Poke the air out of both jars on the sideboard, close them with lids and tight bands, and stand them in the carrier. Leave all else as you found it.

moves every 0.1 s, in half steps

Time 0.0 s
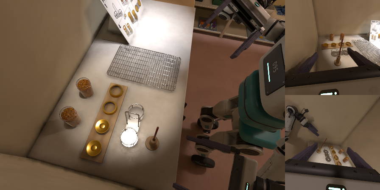C561 R562581347430527433429463560128e615614447 L530619262418542539535482592128e601664233

hold
R500494500 L500494500
R500480500e500480500 L500480500e499480499
R500466500e500466500 L500466500e501466501
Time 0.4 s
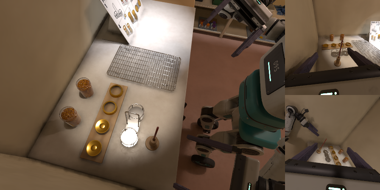C561 R561578347430527433429463560128e615612447 L530616262418542539535482592128e600662232

R500458500e501458501 L500460500e503460503
R500464500e501464501 L500464500e503464503
R500478500e501476501 L500476500e501476501
hold
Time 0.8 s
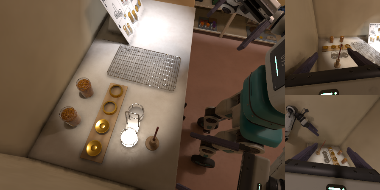C561 R562572347430527434429463560128e615604447 L530609262418542539535482592128e601655233

L500500500
hold
R500498500
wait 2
L500500508499504501500
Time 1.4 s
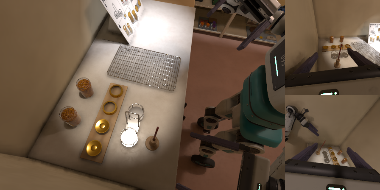C561 R562572347430527434429463560128e615604447 L530610262418542539535482592128e601655233

L499498523497510503500
L500498538494516503500
L501498554493522504500
L503500571493528504500
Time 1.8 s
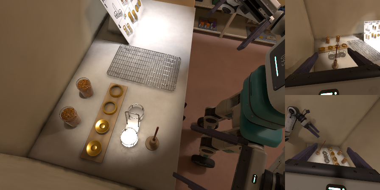C561 R562572347430527434429463560128e615604447 L530609270422542547546486588128e600654233

L509502585491534505500e495492494
L517504597491542505500e493490493
L526508607491548505500e490490495
L537510616493552507500e489490497
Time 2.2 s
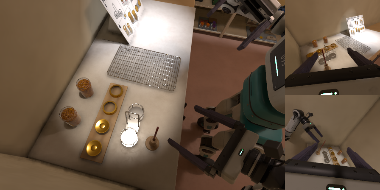C561 R562572347430527434429463560128e615604447 L533611291438543565570494571128e598652232

L550514620494554505500e487488495
L560520617497556503500e487486495
L493502490501498499500
hold
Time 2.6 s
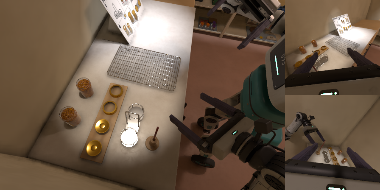C561 R562571348430527433429463560128e615604447 L538612304449544574582497558128e596650231

hold
hold
hold
hold
Le494506511
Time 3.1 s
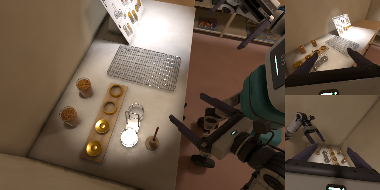C561 R562572348430527433429463560128e615604447 L538612304450544574582496558128e596651231

Le488510519
Le488510522
hold
hold
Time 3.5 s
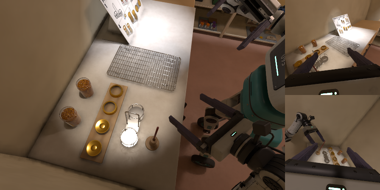C561 R562572347430527434429463560128e615604447 L538612303450544575582496558128e594652235

hold
hold
L501508513501504499464
L502518531503510500500
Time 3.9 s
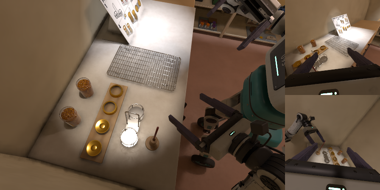C561 R562572347430527434429463560128e615604447 L538613305451543576583495556128e594653235

L502534555507518499500
L505546575509524497500
L509552588509528497500
L515552592509530497500e507534548
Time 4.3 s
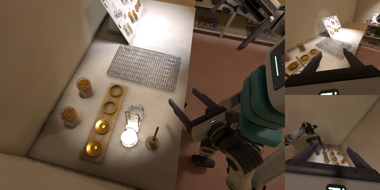C561 R562572347430527434429463560128e615604447 L539623322468539586592491539092e597659243

L524546593509530497500e504530551
L534540592506528497500e503524547
L544534591504528499500e500518544
L552528591504526499500e499516542
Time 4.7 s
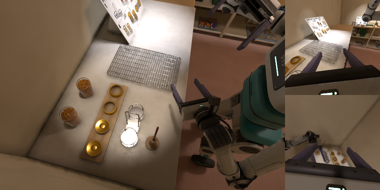C561 R562572347430527434429463560128e615604447 L547632342488536593598488517092e597665253

L557524590503526497500e497512544
L561520588501526499500e494510547
L564520588501526499500e496510548
L564524586500524500500e498512548
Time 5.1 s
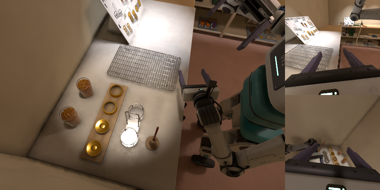C561 R562572347430527434429463560128e615604447 L561637362507535594599487498092e596667263

L562530581501522504500e507512546
L563540576501522510500e514514539
L560548567500520514500e520514530
L553552557499516517500e525514523
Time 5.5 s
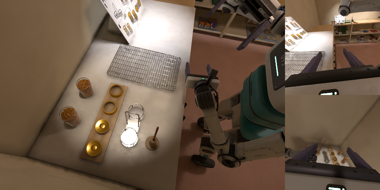C561 R562572347430527434429463560128e615604447 L574646378518536592598495482092e598670272

L538540541500510514500
L523526525500506508500
L511514512501504504500
hold
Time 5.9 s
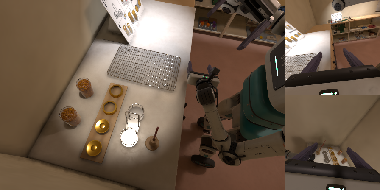C561 R562572347430527434429463560128e615604447 L578651383520536591597501478092e602672274

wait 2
L500500500
B501500501
B506500511
B514500528
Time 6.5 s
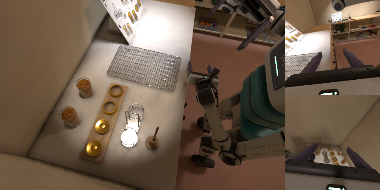C561 R561571346431527433428463559128e613604447 L577651382519536591598501479092e602672274

R496502498 L496502498 B523501544
B527502552
B526501549
L501498499 B519500537
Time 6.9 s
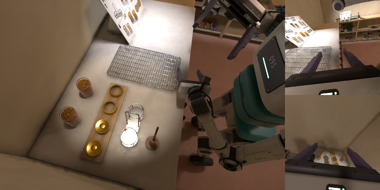C561 R549572334441527424420463548128e587604441 L560651372506536593600501493092e600672268

B509500519
B502501508
R504498502 L504500502 B499500511
B499500522
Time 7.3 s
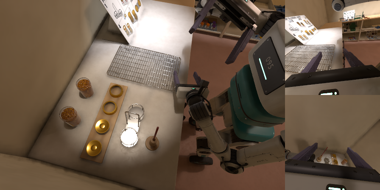C561 R547571330445527421418463544128e580604438 L557651368502536593600501498092e601672266

B499500533
R500500497 L499500499 B500500542
L500498497 B500500551
B501500559
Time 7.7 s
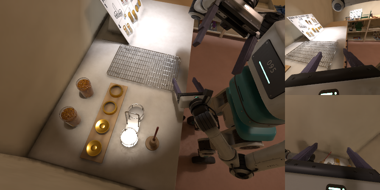C561 R549572317455527415413463534128e568604429 L553651356490536593599501510092e610672261

R499500499 L499500499 B500500565
R500500497 B500500571
B500500575
B500500578
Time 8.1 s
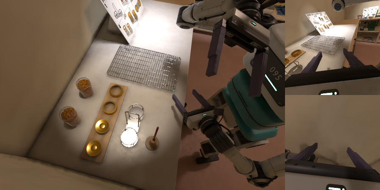C561 R555572296474527407408463515128e550604409 L551651335471536588595501531092e627672254

B500500579
B500500580
B500500578
B500500575
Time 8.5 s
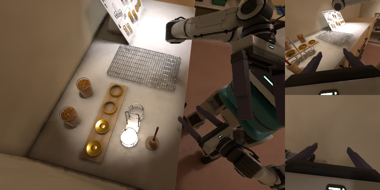C561 R567572274497527404407463492128e535604383 L554651311451536579585501553092e647672251

B500500571
B500500567
B500500560
B500500552
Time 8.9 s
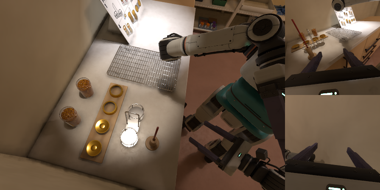C561 R581572258517527405411463473128e527604358 L561651292435536567572501569092e664672252

R499500501 B500500544
B500500535
R499500501 B500500525
B500500515
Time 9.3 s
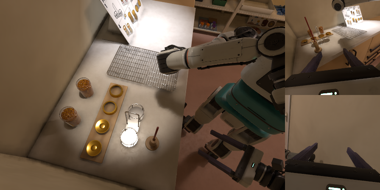C561 R590572251527527408414463464128e526604345 L566651282428536560564501577092e673672254

R497500503 L500500503
R499500501
L499500501
hold
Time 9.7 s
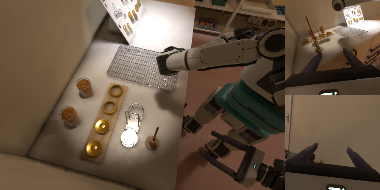C561 R590572251528527408415463463128e525604344 L566651282428536559564501577092e674672254

hold
hold
R487504504501504499460
R471510510504508496460
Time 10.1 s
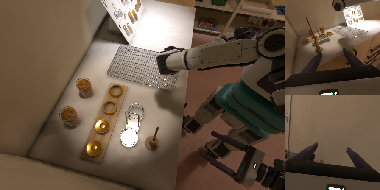C561 R589572252526528408414464464128e525604344 L567651282428536559564501577092e674672254

R446518521507514493460
R423526529510518490500
R411530534512522489460
R407534538512524489476
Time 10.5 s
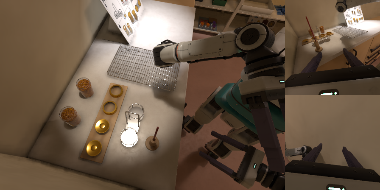C561 R572578258515533407407473475088e523608356 L566651282428536559564501577092e674672254

R410536541512524489500
R412540544513524491500
R414542548514524489500
R415544550513524488500
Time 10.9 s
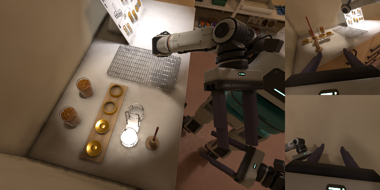C561 R552587268502541409402483490070e522611372 L566651282428536559564501577092e674672254

R419548551512524489500
R423550556513524491500
R426552558513524491500
R430554560513524488500
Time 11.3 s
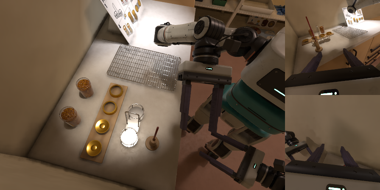C561 R536598280490549414401491507070e525613391 L566651282428536559564501577092e674672254

R434556562513524488500
R437558564514524489500
R441558563513524491500
R449552556510522490500
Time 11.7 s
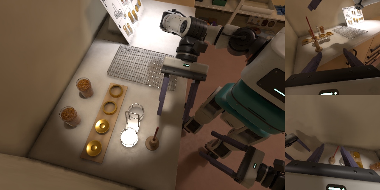C561 R522610294480558421403498524070e533609410 L566651282428536559564501577092e674672254

R463538543507516493500
R478524526507510496500
R490512512
R494506505501502499500
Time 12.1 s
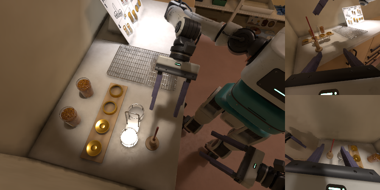C561 R518615298476562425405500530070e538603418 L566651282428536559564501577092e674672254

hold
hold
hold
R497504491500500500470
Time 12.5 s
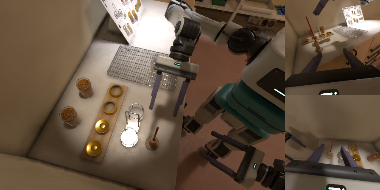C561 R518615299476562425405500530070e539602419 L566651282428536559564501577092e674672254

R496512481
R493524469
R487534457
R485538451
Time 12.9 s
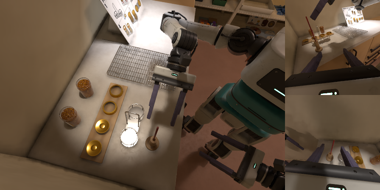C561 R516621291477562425405500530070e534611410 L566651282428536559564501577092e674672254

R486538450
R489532456
R488528464
R491524473
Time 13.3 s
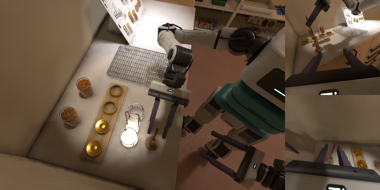C561 R513628282477562425405500530040e530619400 L566651282428536559564501577092e674672254

R492518477
R496512484
R497508491
R499504496
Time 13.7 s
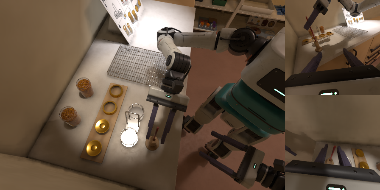C561 R512630279476562425405500530040e529622397 L566651282428536559564501577092e674672254

hold
R500500500
R500500500500500500460
hold
hold
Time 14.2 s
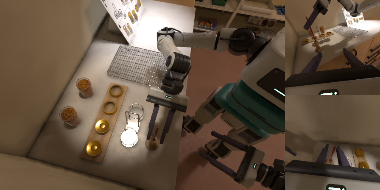C561 R512630279476562425405500530024e529622397 L566651282428536559564501577092e674672254

hold
hold
hold
R500498500
R500490500
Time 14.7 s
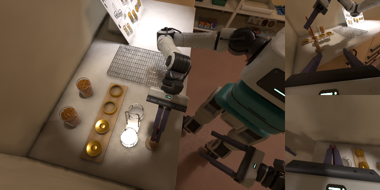C561 R512630279476562425405500530006e529622396 L566651282428536559564501577092e674672254

R500478500
R500456500
R500438500
R500428500
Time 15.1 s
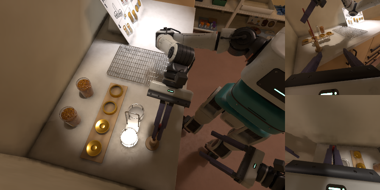C561 R512619279476562425405500530006e527620393 L566651282428536559564501577092e674672254

R499426501
R494428503500502500500
R487436504500504500500
R461452514499512501500
